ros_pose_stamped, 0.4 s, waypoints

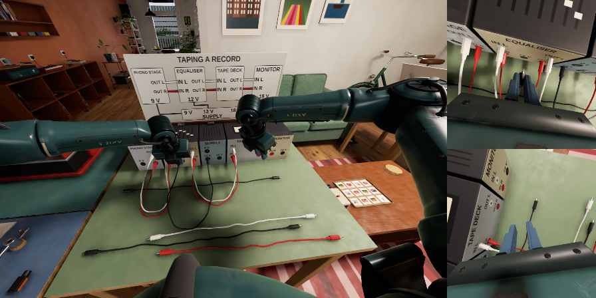R 489 -243 134, 17 -39 -91, -92 -38 -1, 21. L 567 57 89, 42 -5 -91, -11 -99 0, 11. Base. Camera 114 -19 480, 77 -17 -62, -22 -98 0
right_pose: {position: {x: 0.4890, y: -0.2429, z: 0.1335}, orientation: {x: 0.810, y: -0.544, z: 0.183, w: 0.117}}
right_gripper: {position: 0.0208}
left_pose: {position: {x: 0.5666, y: 0.0574, z: 0.0891}, orientation: {x: 0.975, y: -0.051, z: 0.216, w: 0.013}}
left_gripper: {position: 0.0108}
base: {forward: 0.0000, left: 0.0000, turn_left: 0.000}

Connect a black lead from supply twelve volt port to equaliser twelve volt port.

right_pose: {position: {x: 0.4720, y: -0.2853, z: 0.1165}, orientation: {x: 0.720, y: -0.660, z: 0.159, w: 0.144}}
left_pose: {position: {x: 0.5755, y: 0.0563, z: 0.0614}, orientation: {x: 0.975, y: -0.051, z: 0.217, w: 0.013}}
left_gripper: {position: 0.0000}
base: {forward: 0.0001, left: 0.0000, turn_left: 0.000}
